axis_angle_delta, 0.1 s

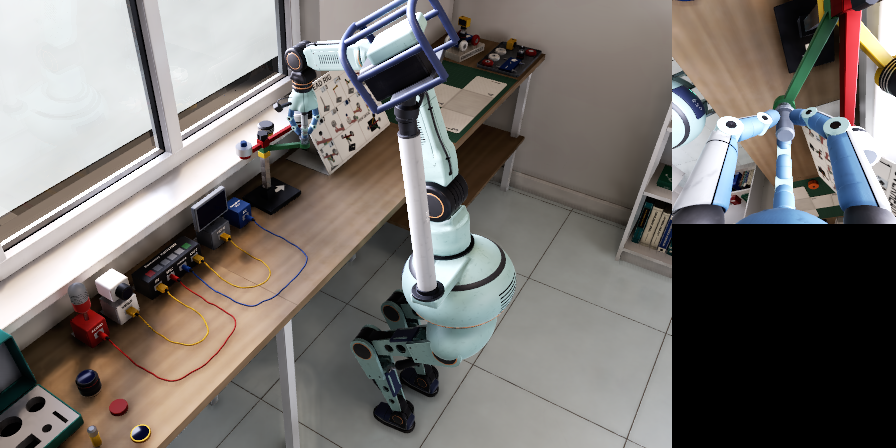R 447 -13 250, 1 -1 -100, 64 -77 1, 15, tips 0 -14 146, 13 8 147, -14 8 146. Base. Camera -617 1392 1309, 43 -64 -63, -83 -56 0

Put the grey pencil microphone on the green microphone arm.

position: 0.0 0.0 -0.5; gripper: 0.0; thumb: 0.0 0.8 -0.4; index: -1.2 -0.7 -0.6; middle: 1.1 -0.6 -0.6
base: 0.0 0.0 0.0
